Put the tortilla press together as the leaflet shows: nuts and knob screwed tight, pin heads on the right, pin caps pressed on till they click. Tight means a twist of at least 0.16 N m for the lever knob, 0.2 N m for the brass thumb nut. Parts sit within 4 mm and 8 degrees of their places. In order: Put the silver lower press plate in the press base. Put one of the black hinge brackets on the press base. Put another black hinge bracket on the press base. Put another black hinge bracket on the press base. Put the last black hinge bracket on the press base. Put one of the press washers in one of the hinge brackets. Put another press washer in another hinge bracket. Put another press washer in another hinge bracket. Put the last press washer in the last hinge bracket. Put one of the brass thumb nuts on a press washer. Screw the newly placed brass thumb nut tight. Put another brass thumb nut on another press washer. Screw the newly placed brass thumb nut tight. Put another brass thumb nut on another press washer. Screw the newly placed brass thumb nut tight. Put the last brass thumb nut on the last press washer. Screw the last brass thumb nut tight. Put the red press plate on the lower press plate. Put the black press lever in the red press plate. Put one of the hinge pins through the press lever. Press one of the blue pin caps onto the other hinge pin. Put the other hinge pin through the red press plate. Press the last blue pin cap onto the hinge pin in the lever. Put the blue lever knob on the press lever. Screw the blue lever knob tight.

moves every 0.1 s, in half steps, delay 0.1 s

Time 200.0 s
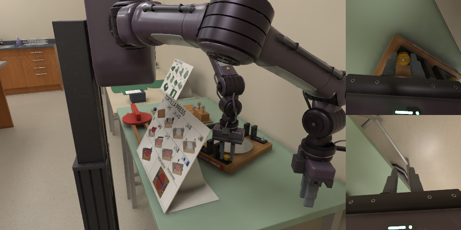C521 R579604379500600500482500402022e519499352 L548626467500600500419500559026e530508521

L498496500500536500500
hold
hold
L498496500500498500510
L498496500500498500509
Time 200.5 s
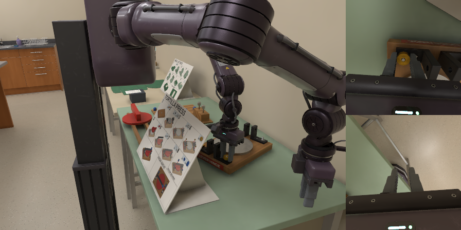C521 R579604379500600500482500402022e519499352 L548626467500600500437500578026e530507520

hold
hold
L496498503500488500500
L498498504500448500500
L498500504500406500500
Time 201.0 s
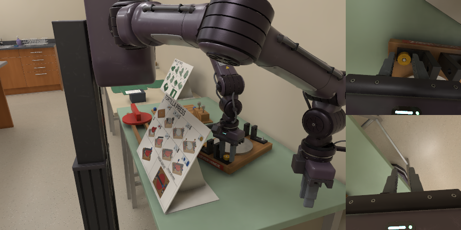C521 R579604379500600500482500402022e519499352 L548626466500600500424500566035e530508521

L498500504500388500500
L496500503500386500500
L496500502500386500500
L498498502500386500500
L498498502500386500500
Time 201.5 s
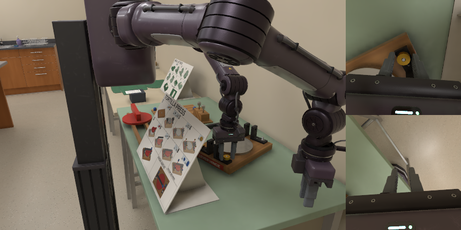C521 R579604379500600500482500402022e519499352 L548626467500600500407500464035e527519528

L498500502500386500500
L498500502500386498500
L498498502500386498500
L496498502500386500500
L496500502500386500500
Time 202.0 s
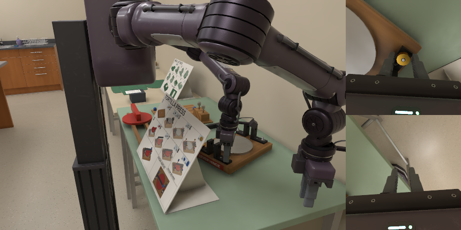C521 R579604379500600500482500402022e519499352 L548626467500600500489500401035e523529531

L498500502500386500500
L498498502500386500500
L498498502500386500500e497512496
L498498502500386500500e505496493
L498498500500386500500e501500494
